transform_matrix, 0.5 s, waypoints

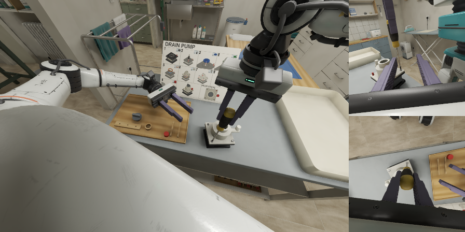R 403 17 235, 0 0 -100, -2 100 0, 29. L 401 156 164, -26 -96 -5, -96 26 0, 50. Base. Head 32 52. Camera 134 40 526, 52 32 -79, 53 -85 0
right matrix: -1.000 -0.023 -0.001 0.403 -0.023 1.000 0.000 0.017 0.001 0.000 -1.000 0.235; gripper: 0.029
left matrix: -0.014 -0.964 -0.264 0.401 -0.051 0.265 -0.963 0.156 0.999 0.000 -0.053 0.164; gripper: 0.050
base: 0.000 0.000 0.000
head: 0.558 0.914

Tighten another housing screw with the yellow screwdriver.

right matrix: -0.358 -0.934 0.000 0.405 -0.934 0.358 -0.001 0.018 0.001 0.000 -1.000 0.235; gripper: 0.019
left matrix: -0.015 -0.964 -0.267 0.401 -0.049 0.267 -0.962 0.156 0.999 -0.001 -0.051 0.163
